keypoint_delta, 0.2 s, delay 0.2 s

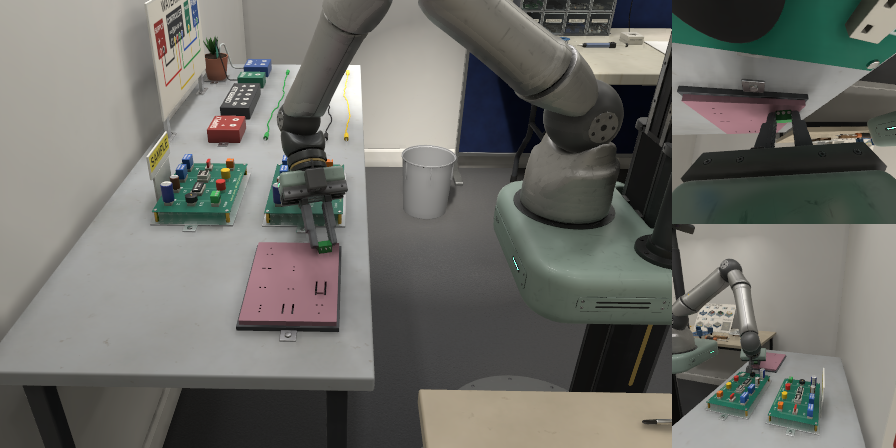R -23 526 856, 20 71 -68, 96 0 28, 21. Base. Camera 559, 0 50 87, 100 0 0

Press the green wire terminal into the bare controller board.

R486473513547522539506508517 B500500500
